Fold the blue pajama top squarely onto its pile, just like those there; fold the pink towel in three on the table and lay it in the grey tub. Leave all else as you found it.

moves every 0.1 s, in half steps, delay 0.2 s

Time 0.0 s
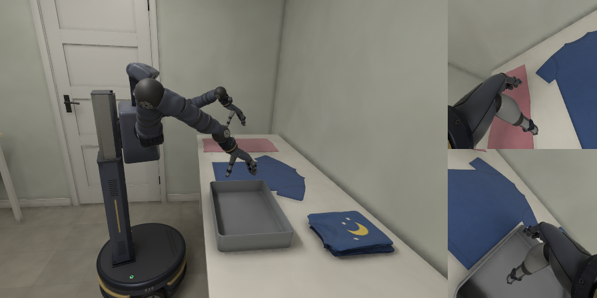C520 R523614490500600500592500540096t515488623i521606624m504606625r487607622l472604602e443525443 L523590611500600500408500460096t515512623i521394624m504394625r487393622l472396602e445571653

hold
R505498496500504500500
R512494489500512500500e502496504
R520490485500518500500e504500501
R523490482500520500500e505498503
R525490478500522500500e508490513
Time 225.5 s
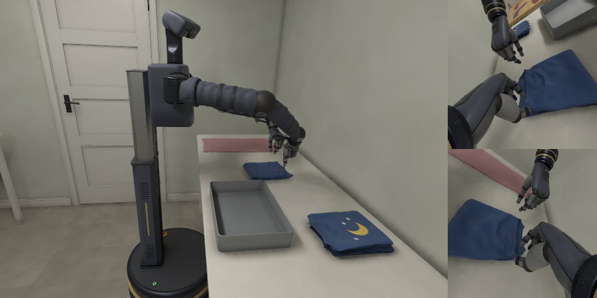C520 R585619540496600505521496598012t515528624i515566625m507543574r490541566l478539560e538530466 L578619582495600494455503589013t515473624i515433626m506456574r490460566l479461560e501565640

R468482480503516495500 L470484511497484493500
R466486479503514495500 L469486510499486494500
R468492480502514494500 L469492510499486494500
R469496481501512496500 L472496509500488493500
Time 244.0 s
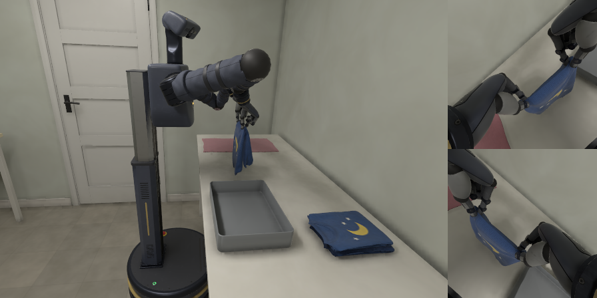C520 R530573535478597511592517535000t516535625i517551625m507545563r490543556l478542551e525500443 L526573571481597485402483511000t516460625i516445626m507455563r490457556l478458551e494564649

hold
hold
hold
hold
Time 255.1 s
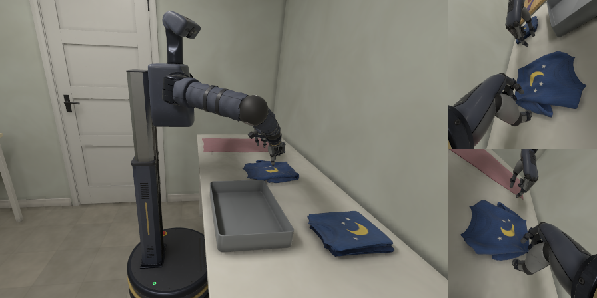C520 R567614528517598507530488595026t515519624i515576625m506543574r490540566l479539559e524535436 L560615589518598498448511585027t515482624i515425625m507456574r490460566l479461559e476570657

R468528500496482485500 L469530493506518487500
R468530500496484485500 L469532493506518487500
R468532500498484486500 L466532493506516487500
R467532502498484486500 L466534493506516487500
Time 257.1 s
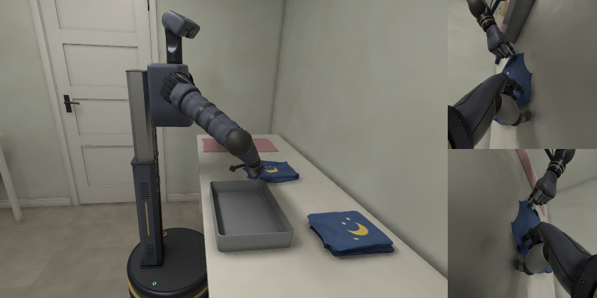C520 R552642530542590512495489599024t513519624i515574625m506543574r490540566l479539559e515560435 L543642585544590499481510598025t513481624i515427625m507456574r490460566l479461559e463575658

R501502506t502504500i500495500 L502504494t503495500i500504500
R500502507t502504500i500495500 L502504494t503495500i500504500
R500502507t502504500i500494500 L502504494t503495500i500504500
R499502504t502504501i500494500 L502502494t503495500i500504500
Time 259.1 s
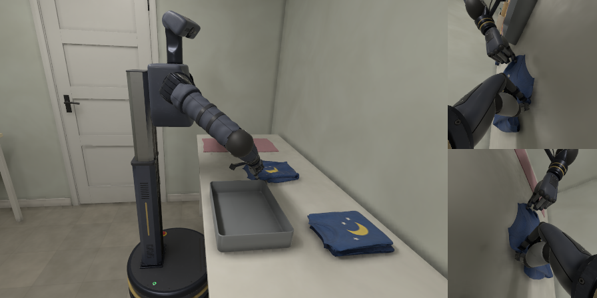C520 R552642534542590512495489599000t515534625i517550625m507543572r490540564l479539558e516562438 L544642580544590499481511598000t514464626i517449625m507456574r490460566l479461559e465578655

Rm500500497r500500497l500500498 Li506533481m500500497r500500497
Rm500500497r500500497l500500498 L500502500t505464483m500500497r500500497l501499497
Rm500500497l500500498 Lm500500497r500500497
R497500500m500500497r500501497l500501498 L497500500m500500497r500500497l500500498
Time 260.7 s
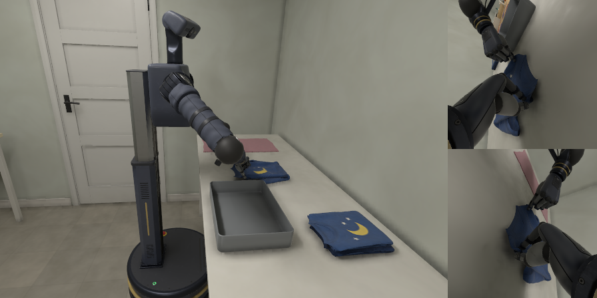C520 R530638532539591509494492600000t515535626i517551625m506545563r490543556l478542551e506566430 L524638578540592502481507598000t514462625i516447626m507455563r490457556l478459551e451577659

R441498493498500503500i505477489 L441498493502500504500
R441498493497500505500t503527490i505476489 L441498493502500504500
R441496493t503527489i505475488 L444498493502500504500
R442496492498500503500t503528489 L444498493501500506500
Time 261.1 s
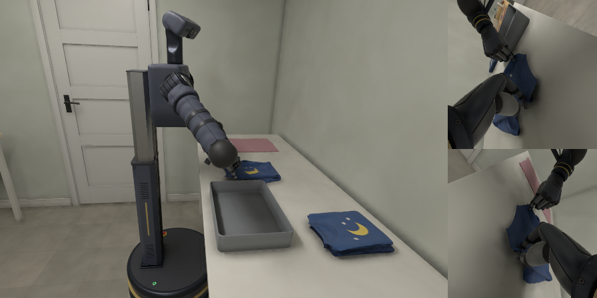C520 R518638530537593507495494600000t515535625i517551626m506545563r490543556l478542551e501569427 L511638576537593503480505598000t514462625i516447626m507455563r490457556l478459551e444576661

R444498493497500505500i505474487 L445496491501500506500
R446498494497500505500t503529488 L445496491501502506500
R446496494498500506500t503530488i505473487 L447496492501502506500
R449496493497498508500i505473486 L449498493501500508500
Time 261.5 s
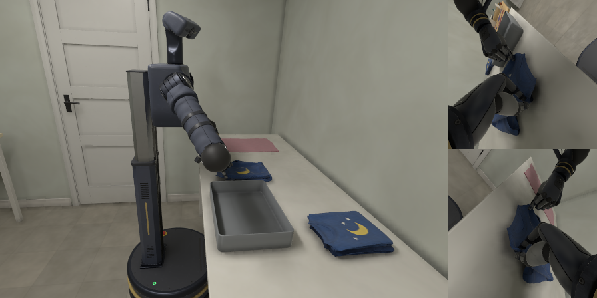C520 R506637529534594505495496600000t515535625i517551625m506545563r490543556l478542551e496571425 L499637574534594503480504598000t514462625i516447626m507455563r490457556l478459551e437574661

R450496494497498508500t503531487i505472485e494502498 L451496493501500508500
R453496494497500508500 L453496494501500508500
R455496495497500508500t504532486i506471484 L457496495500500507500
R457498495495500507500t504533485i506469483 L460498494501500506500
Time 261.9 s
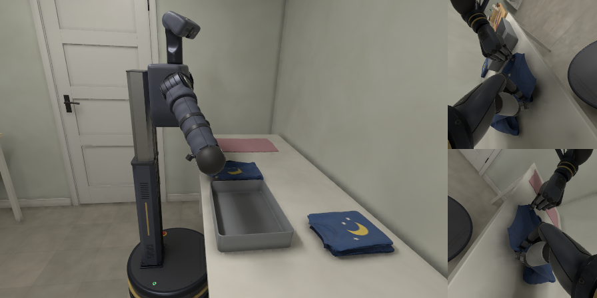C520 R494636528530595504494498600000t515535625i517551626m506545563r490543556l478542551e493572424 L489636573529596504481502598000t514462625i516447626m507455563r490457556l478459551e432572662

R463498496497500505500t504534485 L462498495501500506500
R469498495499500504500i507468482 L469498495501500506500
R481498496t504535484i507467482 L482498497
Ri507467481
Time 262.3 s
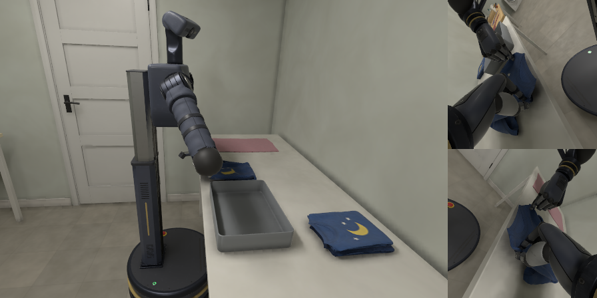C520 R486636527525597502495500600000t515536625i517551626m506545563r490543556l478542551e490574424 L480636572525597505481500598000t514462625i516447626m507455563r490457556l478459551e429571662

R500500500
Ri507467481
hold
hold
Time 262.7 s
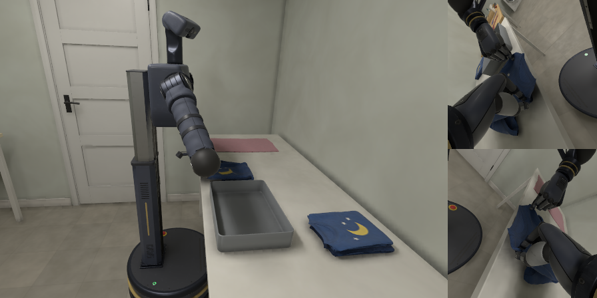C520 R484636526525597502495499600000t515536625i517551626m506545563r490543556l478542551e489574424 L478636572524597505481500598000t514462625i516447626m507455563r490457556l478459551e429571662

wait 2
R510486502499500504500 L510486502499500504500
R522474503499500509500 L522474503499500509500
R529466503499500509500 L528468505499500509500
R529466503499500509500 L531466505499500509500
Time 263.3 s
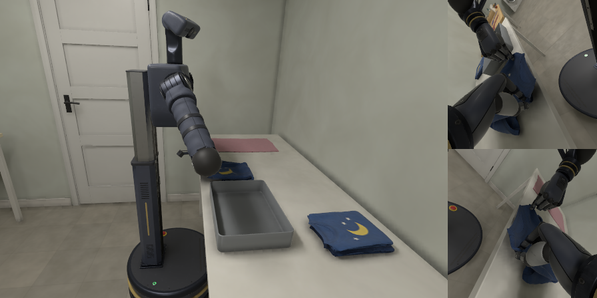C520 R486633527522598502495499600000t515536625i517551626m506545563r490543556l478542551e492572424 L480633572521598504481500598000t514462625i516447626m507455563r490457556l478459551e432570663

R531464505500500510500 L531464505498500510500
R534464504499500512500 L534462504498500510500
R537462504499500512500 L535462505498500510500
R538460505499500512500 L540462506498500510500
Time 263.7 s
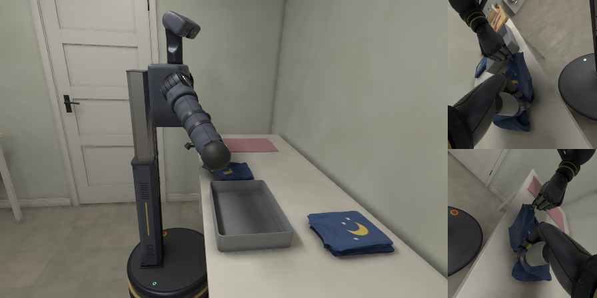C520 R493626527515599501495499600000t515536625i517551626m506545563r490543556l478542551e499566424 L487626573514599503481500598000t514462625i516447626m507455563r490457556l478459551e439570664

R541460504499500509500 L541460507499500509500
R543458505500500507500 L543458505499498509500
R544458507500502507500 L544458504497498508500
R547458506500502507500e531458507 L545460505498498506500
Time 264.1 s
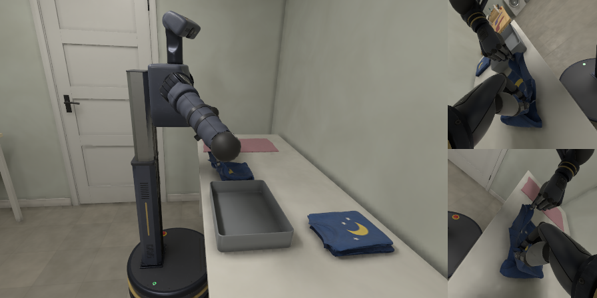C520 R501617528508600501495500600000t515536625i517551626m506545563r490543556l478542551e506559425 L495617574507600502480500598000t514462625i516447626m507455563r490457556l478459551e448569665

R550460506500500507500 L549460507500498507500
R551460507499500509500 L553460508499498509500
R553460508500502507500 L554458506
R554460506 L554460506499500504500
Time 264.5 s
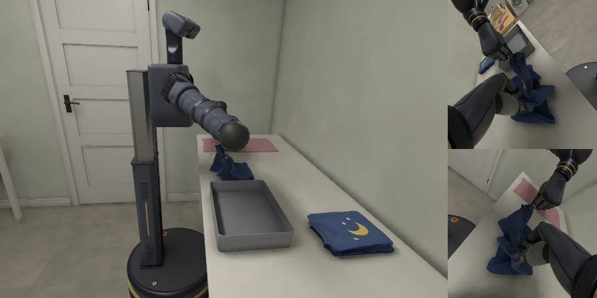C520 R511608530502600500496500600000t515536625i517551626m506545563r490543556l478542551e512550426 L505608575502600500479500598000t514462625i516447626m507455563r490457556l478459551e457569664

R554458506499502502500 L556458507
R556456507 L558458508500498500500
R560460508 L559460510
R563464507500502500500 L560464508500498500500
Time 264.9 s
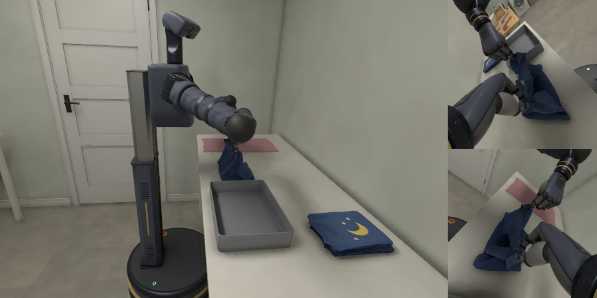C520 R523599531500600500497500600000t515536625i517551626m506545563r490543556l478542551e516544428 L517599577500600500479500598000t514462625i516447626m507455563r490457556l478459551e467569661

R563472507 L563472507
R565482509502502501500 L566482507500498500500
R569490509500502503500 L569490509500496503500
R572492509499504504500e522492528 L571492510499496504500t503479493i504521492
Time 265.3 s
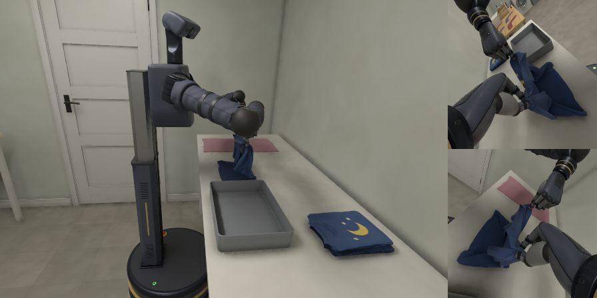C520 R537593533500600500498500600000t515536625i517551626m506545563r490543556l478542551e520542432 L531593578500600500477500597000t514462625i516447626m507455563r490457556l478459551e477568657

R574494510499504504500e522492528 L574494510499498504500t502481493i503519492
R574496510500502503500 L574496510499498504500t503477492i504522491
R572498509500502503500 L572498509499496502500t503474490i504524489
R570500508500504503500 L569500509499496502500t502471488i503527487
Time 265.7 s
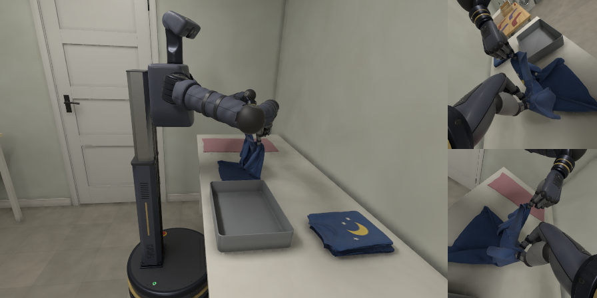C520 R552592535496600500500500600000t514536625i517551626m506545563r490543556l478542551e525541438 L546592580496600499475500597000t516463626i519448626m507455563r490457556l478459551e487568652

R566508510500504503500 L566510510t503468486i505530485
R563520507 L565520509500498500500t505465484i507532483
R562532509500502500500 L562530509500496500500t505464482i507533481
R556536507 L556534507t505463482i507533481
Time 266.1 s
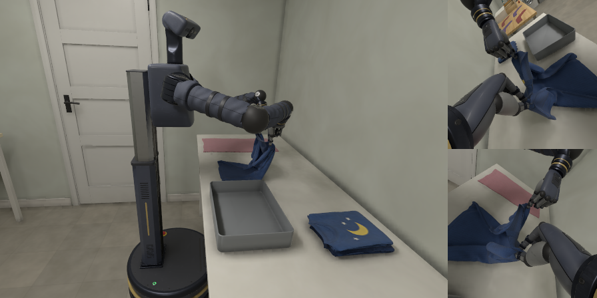C520 R567594536494600501502499600000t514536625i517551626m506545563r490543556l478542551e529543446 L561594582494600498473500596000t514463626i517449625m507455563r490457556l478459551e495567645

R534524504500502500500 L535524505
R512508501 L512508501
Lt504467485i506531483
Lt503475490i504523489m500500499l500499500
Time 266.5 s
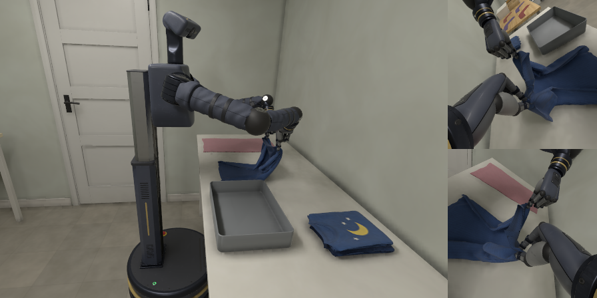C520 R575599537493600501504499600000t514536625i517551626m506545563r490543556l478542551e531546451 L569599583494600498472500596000t514462626i517448626m507455563r490457556l478459551e499567641

Lt502480493i503519492
Lt502480493
hold
Lm500500501
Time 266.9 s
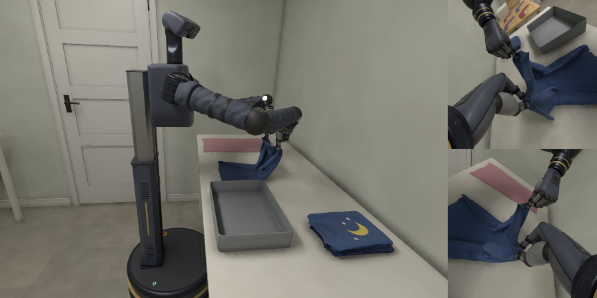C520 R574599537494600501504499600000t514536625i517551626m506545563r490543556l478542551e531546451 L569599583494600498472500596000t515462626i518447626m507455562r490457556l478458551e498567641

hold
hold
hold
hold
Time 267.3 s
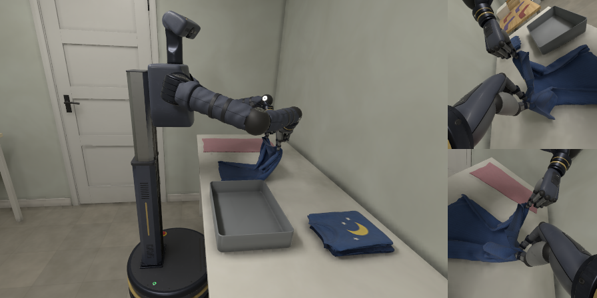C520 R574599537494600501504499600000t514536625i517551626m506545563r490543556l478542551e531546451 L569599583494600498472500596000t515462626i519447626m507455563r490457556l478458551e498567641

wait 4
R513506502e506494509 L513506502
R527512504 L527514504500498500500
R535518505500502497500 L535520505
R537524504 L538522505
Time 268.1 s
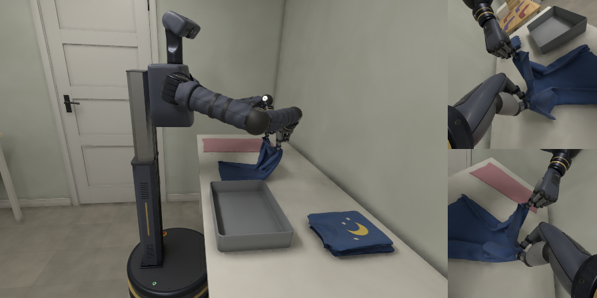C520 R576600537494600501504499600000t514536625i517551626m506545563r490543556l478542551e532545453 L570600583494600498472500596000t515462626i519447626m507455563r490457556l478458551e500567640

R538526505 L538524505
R539528503 L540528506501498498500
R541532504500502500500 L540532506
R541536504 L541534507501498498500
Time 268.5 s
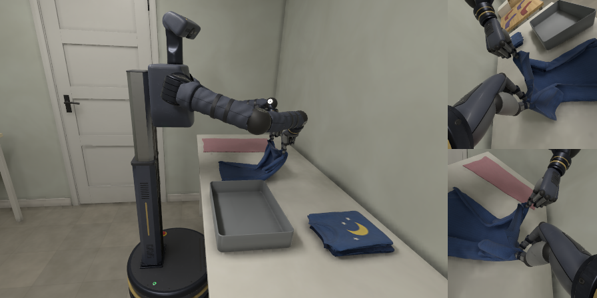C520 R584605538494600501504499600000t514536625i517551626m506545563r490543556l478542551e533548460 L578605584494600498471500596000t515462626i519447626m507455563r490457556l478458551e504566634

R540538506500502497500 L540540506501498498500t502477491i502522490
R540540506500504497500 L538542505501496498500t501479492i501521491
R537544506 L537544504t502475490i503524489
R535546505500502500500 L535544505t503472489i504527487
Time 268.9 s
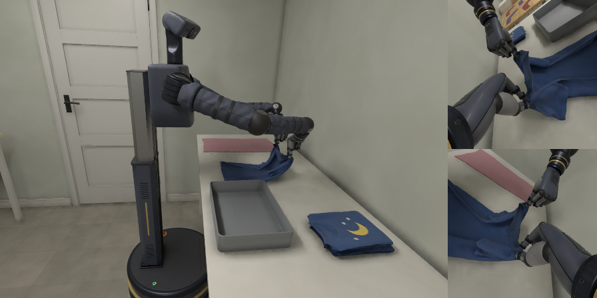C520 R593613539495600501506500600000t514536625i517551626m506545563r490543556l478542551e535552471 L587613586495600498470500595000t515462626i517447626m507455563r490457556l478458551e510565626

R531542505 L531540505501498498500t503469487i504529485
R528534505500502497500 L527534504t504466485i506532483
R520528502 L519528504501498498500t505465483i507534481
R510516500498502499500 L509514501t504466484i506533482
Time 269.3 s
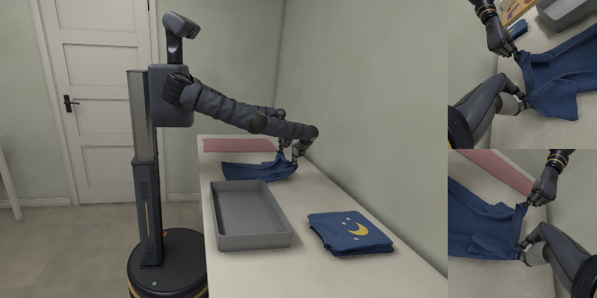C520 R600622540494600501507499600000t514536625i517551626m506545563r490543556l478542551e535554488 L594622587495600498468500595000t514462626i517448626m507455563r490457556l478458551e516561615

R503504500 Lt505465483i507534481
R500498500 Lt504472489i505526488m500500499
L500500500t502480493i503519492
hold
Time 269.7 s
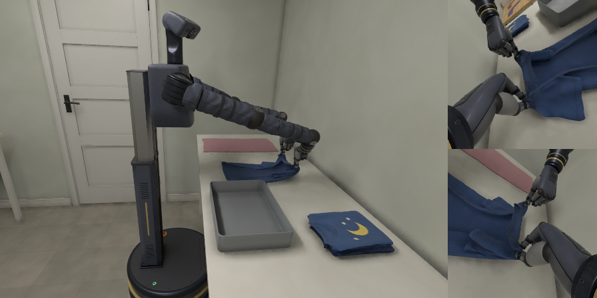C520 R602625541495600501509500600000t514536625i517551626m506545563r490543556l478542551e534553495 L596625587495600498467500595000t514462626i517448626m507455563r490457556l478458551e518559612

Lt502480493
hold
Lm500500501
R500498500e504506481 L500498500e497508508
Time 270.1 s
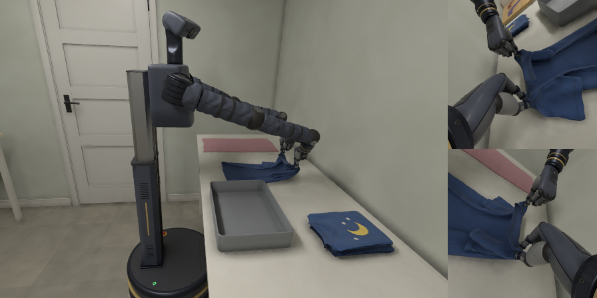C520 R602625541495600501509500600000t514536625i517551626m506545563r490543556l478542551e534553495 L596625587495600499467500595000t515462626i519448626m507455562r490457556l478458551e518559612

Re506512467 Le495516514
Re504518466 Le496522517
R500498500e505518469 Le496524517
Re505520469 Le495528518
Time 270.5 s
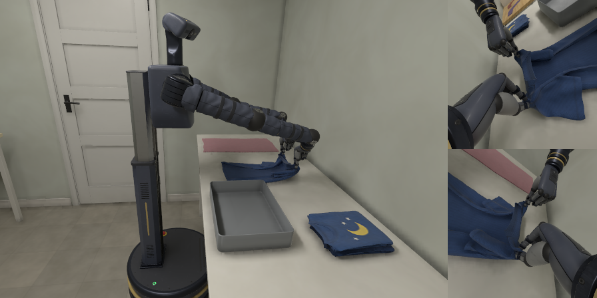C520 R602625541495600500509500600000t514536625i517551626m506545563r490543556l478542551e535555490 L596625587495600499467500595000t515462626i519448626m507455563r490457556l478458551e517562614

Re505522472 Le495530518
Re506522475 Le496532517
Re506522475 L500498500e497532515
Re504524476 Le499534516
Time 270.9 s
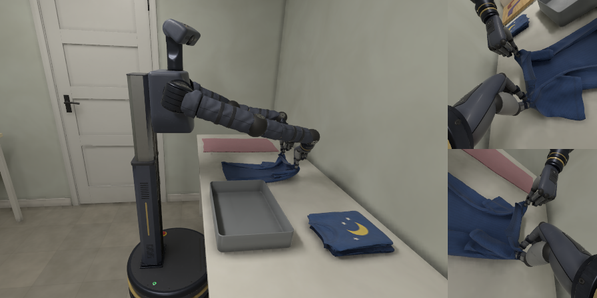C520 R602625541495600500509500600000t514536625i517551626m506545563r490543556l478542551e536560484 L596625587495600499467500595000t515462626i519448626m507455563r490457556l478458551e516568618

R500498500e505526479 Le500534514
Re505524482 Le500532514
Re504524483 Le501530513
Re503524485 Le501530508
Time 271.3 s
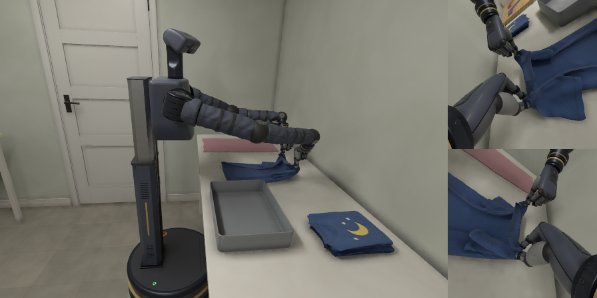C520 R602625541495600501509500600000t514536625i517551626m506545563r490543556l478542551e537565479 L596625587496600499467500595000t515462626i519448626m507455563r490457556l478458551e516575621

Re504524488 Le501528508
Re502522490 Le503526507
Rt505535483e503520492 Le503524507
Re502518494 Le502522504
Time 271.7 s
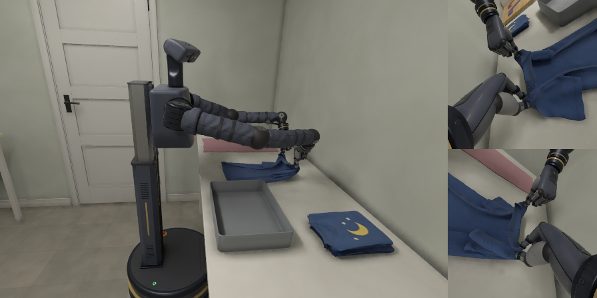C520 R602625541495600501509500600000t514536625i517551626m506545563r490543556l478542551e538570477 L596625587496600499467500595000t515462626i519448626m507455563r490457556l478458551e517582623

Re502516494 Le502518504
Re501514496 Le502516501
R498502499e501512496 L500502500e502514501
hold
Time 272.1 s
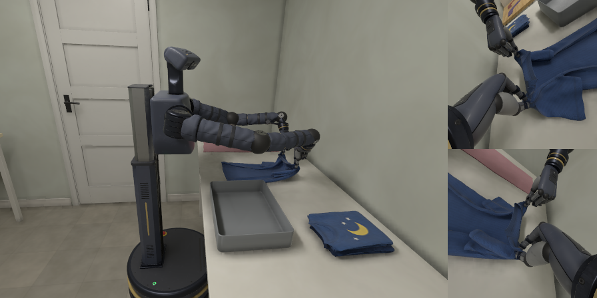C520 R602624541495600501509500600000t514536625i517551626m506545563r490543556l478542551e539574475 L596625587495600499467500595000t515462626i519448626m507455563r490457556l478458551e517586624

R500502500
hold
hold
hold
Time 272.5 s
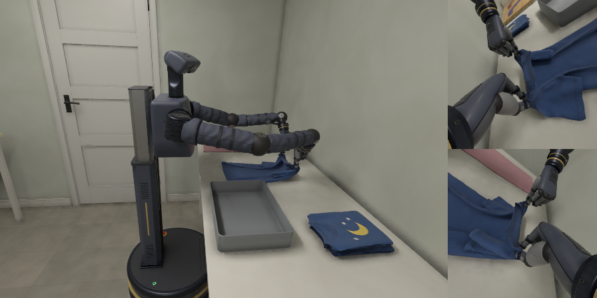C520 R602625541495600501509500600000t514536625i517551626m506545563r490543556l478542551e539574475 L597625587495600499467500595000t515462626i519448626m507455563r490457556l478458551e517587624

hold
R510518500 L509518501
R520536502501500498500 L520536502
R525544506 L525544503501500498500
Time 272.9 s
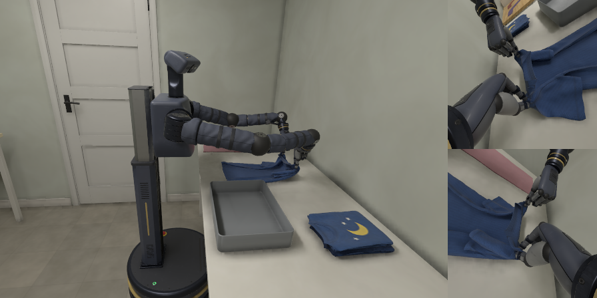C520 R603626541495600501509500600000t514536625i517551626m506545563r490543556l478542551e539575477 L597626587495600499467500595000t515462626i519448626m507455563r490457556l478458551e518587623

R524540504500500497500 L522542503
R518536503 L519536504
R515530503 L515528503500500497500
R509518501 L509516501t502478492i502521491
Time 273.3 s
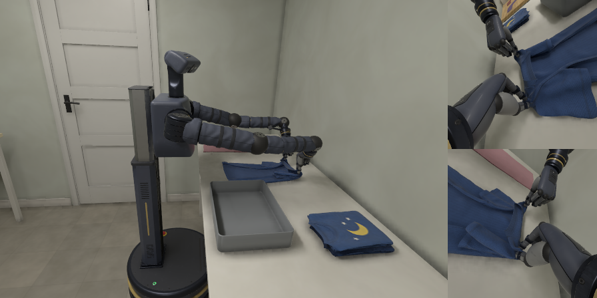C520 R608635541496600501509499600000t514536625i517551626m506545563r490543556l478542551e538578488 L602635588496600499467500595000t515462626i519448626m507455563r490457556l478458551e521584615

Re498502513 Lt501480493i501519492
L500500500
hold
hold
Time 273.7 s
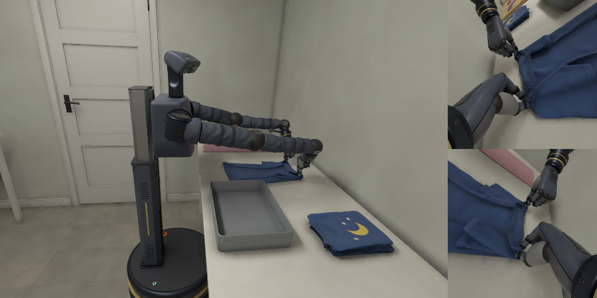C520 R609637542497600501509500600000t514536625i517551626m506545563r490543556l478542551e538578495 L603637588497600499467500595000t515462626i518448626m507455563r490457556l478458551e522583612

hold
hold
hold
Rt505535484
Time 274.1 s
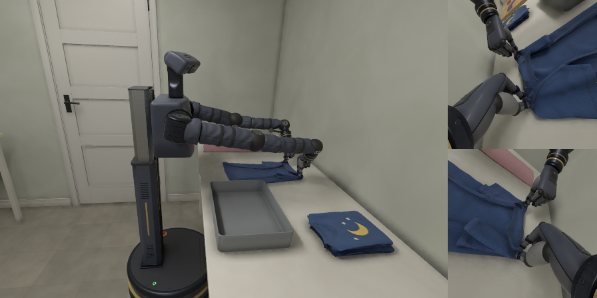C520 R609637542497600501509500600000t514536625i517551626m506545563r490543556l478542551e538578495 L603637588497600499467500595000t515462626i518448626m507455563r490457556l478458551e522584612

Rt504526489i505476488m500500502r500499502l500499501 Lt501487495i500512495m500501502r500501502l500501501
Rt501507496i500500499m500500506r500498505l501497503 Lt500501498i498497499m500501506r500504504l501502505
Rt501492499i499514500m500499510r500499506l501498507 Lt500511499i497484501m500503508r500502508l501503507
Rt501488500i499518500m500499508r500499504l501499504 Lt501513499i498482500m500501508r500501505l500501504
Rt501487500i499517499m500498504l500500503 Lt500512500i499487499m500501504r500500503l500500502
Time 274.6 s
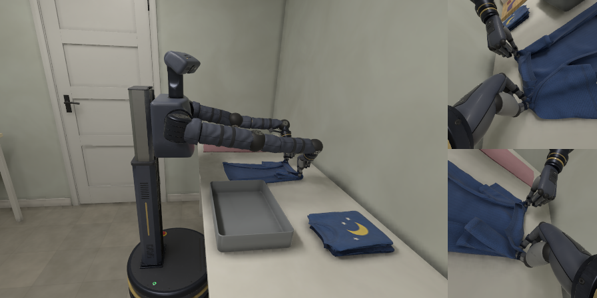C520 R609637542497600501509500600000t515535624i516556626m506544569r490541560l479539554e538578495 L603637588497600499467500595000t515465624i516443626m507457568r490460560l479460555e522584612

Rt500493500i499508499m500500502r500500502l500500502 Lt500505500i500496499m500500502r500500502l500500502
Rt499499500i499501500r500500502 Lm499499502
Rt500503500i500501500r500499504l501500502 Lr500500502
Rt500509499i500496500r500499502 Li500501500m500499501r500500502l501500501
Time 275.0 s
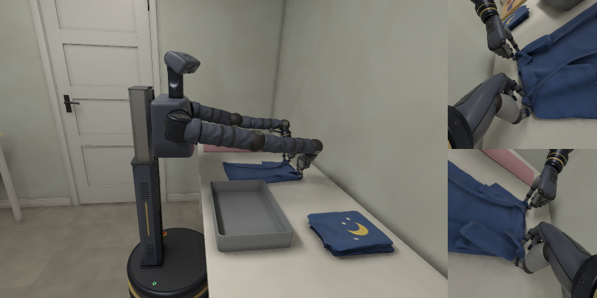C520 R609637541497600501509500600018t515524624i515571625m506543574r490541564l478539558e538578495 L603637588497600499467500595017t515475624i515431625m506457573r490460564l478461558e522584612

Rt501513497i501491498m500500497r500500498l500501498
Rt501513497i502488498r500500497l501500497
R500498500t501507498i501493498m500500497r500500497l501500497 L500498500
R500484500t500501500i500499500m500500497r500500497l501501498 L500484500
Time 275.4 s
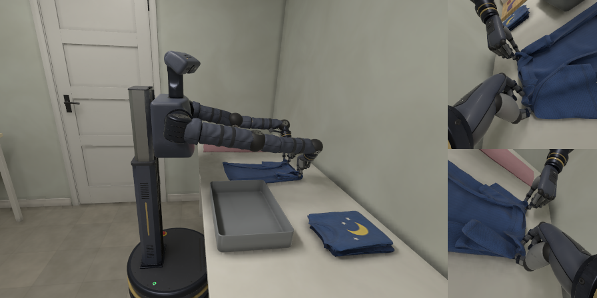C520 R609637541497600501509500600002t516536622i516563624m507543572r490541563l479540557e538578495 L603637588497600499467500595017t515475624i515431625m506456574r490460566l479461559e522584612

R500468500t499497501i499503501m500500497l500500498 L500468500
R500456497t499497502i499504502m500500497r500500497l500500498 L499456502
R499452494t499497502r500501498l500500499 L499452502
R499452494500504500500m500501500r500501500 L498452503500496500500
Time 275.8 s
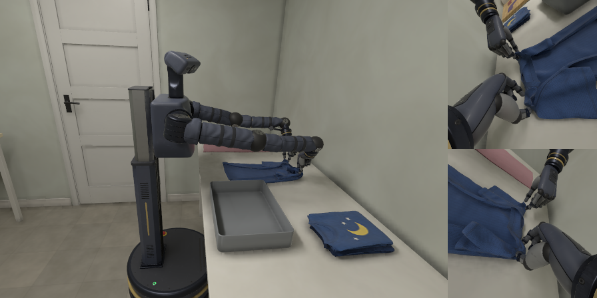C520 R609631541497600501509500600004t515535623i516564625m507544568r490540560l479540554e539576491 L603631588497600499467500595017t515475624i515431625m507456574r490460566l479461559e522582614

R497454498500508500500m500500502r500500502l500500502 L495454504500490500500
R490454493501514498500t500494500i499501500m500500506r500499505l500499505e505482430 L487456505500486500500
R482452490500518497500t500492500i499503500e500480417 L481454506501484498500
R471456485498518499500m500500504r500500504l500500503 L471454507501482498500
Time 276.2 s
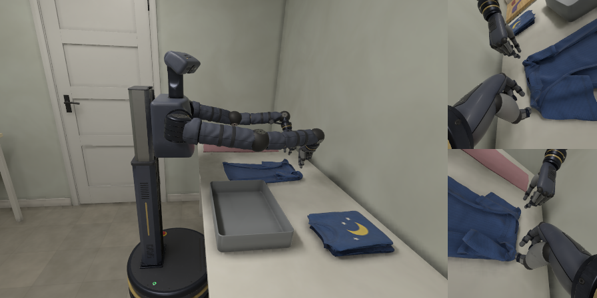C520 R608621541497600501514500599007t515532624i515565625m507543570r490540562l479539556e539572480 L602622589497600499462500592017t515475624i515431625m507456574r490460566l479461559e520583621

R465456483500518500500i500502500r500500502 L462456505500482500500
R460458480501518498500 L454460510500482500500e466512559
R453462477501518498500 L450462509500482500500
R447466475500516500500 L443466509500482500500
